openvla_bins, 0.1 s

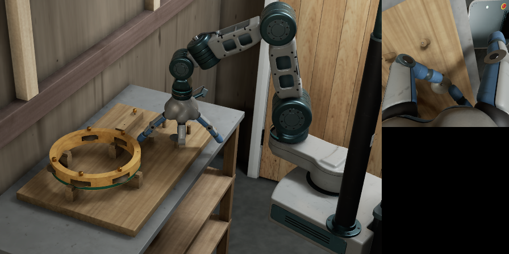R -31 45 1919, -3 85 52, 4 53 -85, 24, tips 0 -21 128, 117 0 144, 0 22 129, -120 0 141. Camera 1928, 4 -85 -52

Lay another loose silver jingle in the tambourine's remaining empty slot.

128 126 126 128 128 128 14 128 128 128 128 128 128 128 128 128 129 128 129
